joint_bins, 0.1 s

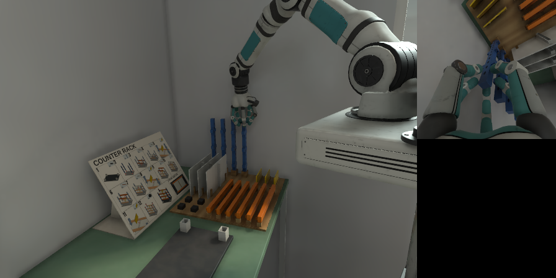R joints 19 44 83 -14 45 -32, 666 -259 1106, 8 -21 -97, 93 37 0, 35, tips 0 -25 147, 24 -8 146, 15 21 147, -15 21 147, -24 -8 146. Torso joints 875. Base. Camera -92 719 1368, 69 -67 -26, -71 -71 -5

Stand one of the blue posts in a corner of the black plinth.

128 128 128 128 128 128 52 128 130 128 126 129 128 127 126 128 129 126 128 129 129 128 128 128 128 128
